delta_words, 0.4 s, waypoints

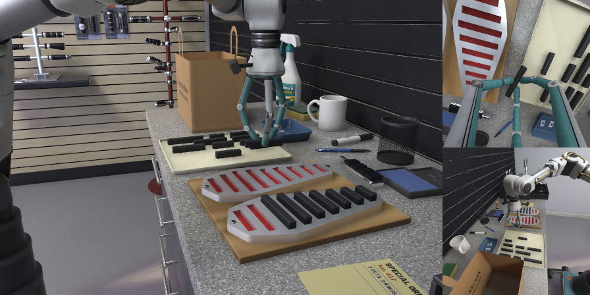R 93 259 793, 0 100 0, -7 0 100, 14, tips 0 -12 199, 12 8 199, -11 8 199. Base. Camera 323, 0 33 94, 100 1 0

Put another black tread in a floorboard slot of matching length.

R left 15 up 2 near 113 cw 30 tipleft 1 close 14t500515495i493488496m507489496 B500500500
